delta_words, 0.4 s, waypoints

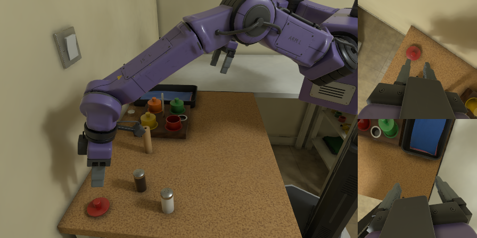R 168 369 986, -30 95 -10, -31 0 95, 92. L -214 425 401, -25 97 -6, -25 0 97, 36. Base. Camera 532, -1 55 84, 100 3 0

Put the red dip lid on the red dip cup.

R right 0 L left 14 down 41 near 21 ccw 1 B500500500
